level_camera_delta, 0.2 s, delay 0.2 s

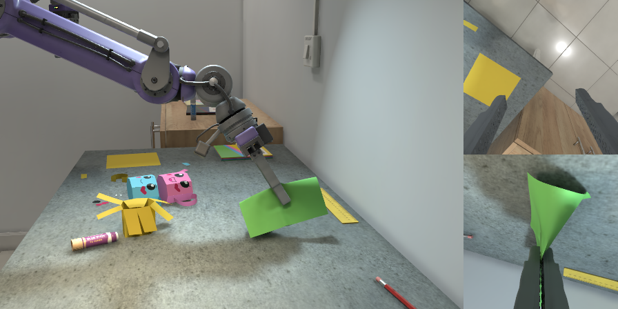R 93 285 790, 53 82 -24, 0 28 96, 2. L -476 50 1357, 0 100 0, -80 0 60, 80. Camera 354, 0 25 97, 100 0 0

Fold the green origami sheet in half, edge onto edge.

R500510496457501500499 L500500500
